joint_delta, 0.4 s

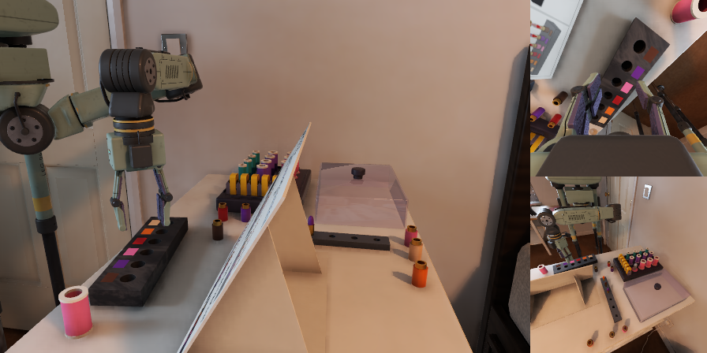R joints -33 106 80 116 -109 -92 -33, 596 -198 114, -1 1 -100, -79 -61 0, 58. Torso joints 591. Base. Camera 925 -797 377, -18 94 -28, 98 18 -1

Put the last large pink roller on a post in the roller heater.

R656496533433523511535500 B500500500
